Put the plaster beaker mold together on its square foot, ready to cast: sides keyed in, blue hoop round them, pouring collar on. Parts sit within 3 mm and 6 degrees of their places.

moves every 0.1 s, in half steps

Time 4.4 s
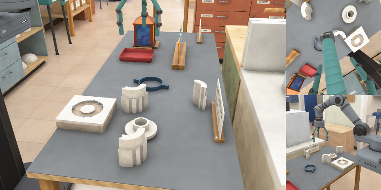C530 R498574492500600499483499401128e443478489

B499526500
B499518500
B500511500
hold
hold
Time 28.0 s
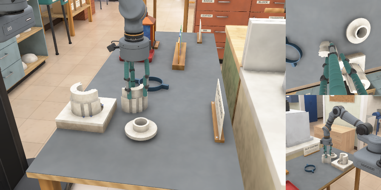C530 R492622469500600500531500405052e456502474

hold
hold
hold
hold
hold
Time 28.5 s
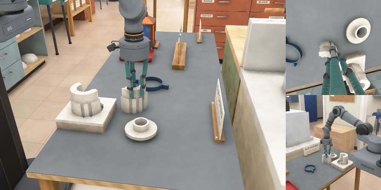C530 R492622469500600500531500405029e456502474

hold
hold
R500498500
R500488500
R500472500
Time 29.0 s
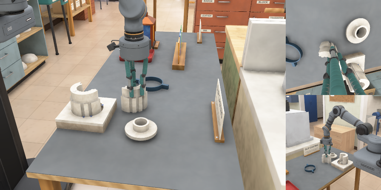C530 R492621469500600500531500405029e456501474

R496450501500490500500
R487432502500476500500
R472428504500452500500
R460434505501428502500
R453452505501414502500
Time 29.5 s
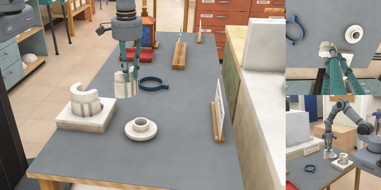C530 R485604470501600500568500427029e447488474

R449472507500408500500
R448486508498404501500
R449492507499404503500
R449498507499404503500
R448502505501404502500
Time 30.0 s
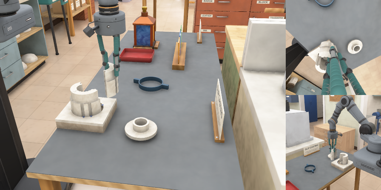C530 R471602471500600500600500509029e437480474

R447506503501404502500
R446512502500408500500
R452520500500420500500
R460528497501438502500
R473528496501464502500
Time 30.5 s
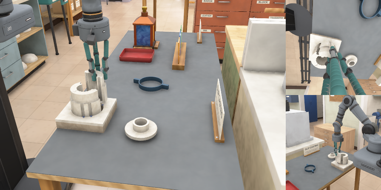C530 R459607471500600501568499573029e433480472

R486524493498486501500
R492516495498496501500
R499508498
R499502498
hold
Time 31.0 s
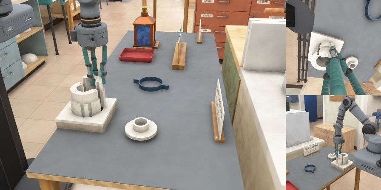C530 R458610470500600500566500575029e434482471

hold
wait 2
R499502498
R495504496500502500500
R494504494
R494504494500504500500
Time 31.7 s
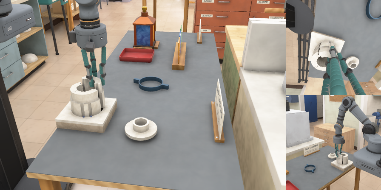C530 R457611470500600500567500575029e435483470

R494504494
R496502493501502502500
R496502493
R496504493
R495506496
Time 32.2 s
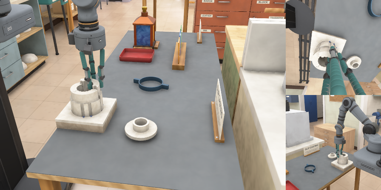C530 R455613468499600501568500573029e435484469

R497506499
R500508500
R500508500
R500508500
R500508500
